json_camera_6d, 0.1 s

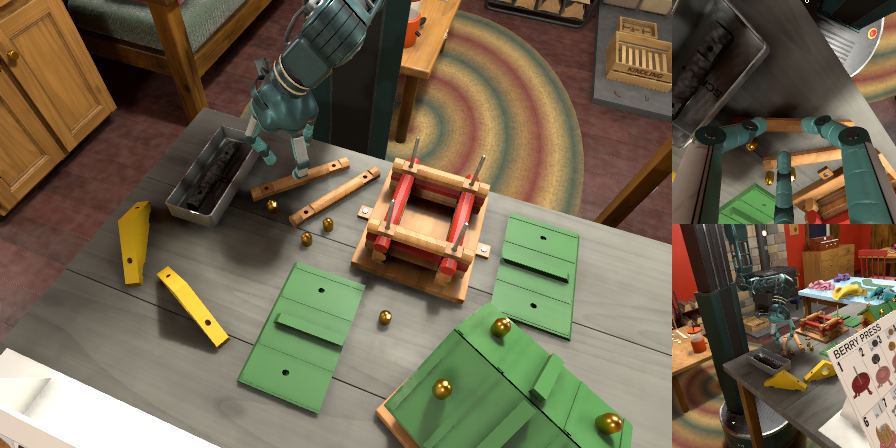R -78 -112 718, -2 57 82, 100 6 -2, 47, tips 0 -32 153, 27 16 153, -28 16 153. Base. Camera 590, 2 -57 -82
{"arm": {"position": [-0.078, -0.112, 0.718], "rotation": [0.061, -0.822, 0.567, 0.998, 0.062, -0.017], "gripper": 0.047, "thumb": [0.000, -0.032, 0.153], "index": [0.027, 0.016, 0.153], "middle": [-0.028, 0.016, 0.153]}, "base": [0.000, 0.000, 0.000]}

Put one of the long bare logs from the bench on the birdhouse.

{"arm": {"position": [-0.078, -0.109, 0.721], "rotation": [0.069, -0.821, 0.567, 0.997, 0.069, -0.021], "gripper": 0.047, "thumb": [0.000, -0.031, 0.153], "index": [0.029, 0.017, 0.153], "middle": [-0.028, 0.016, 0.153]}, "base": [0.000, 0.000, 0.000]}
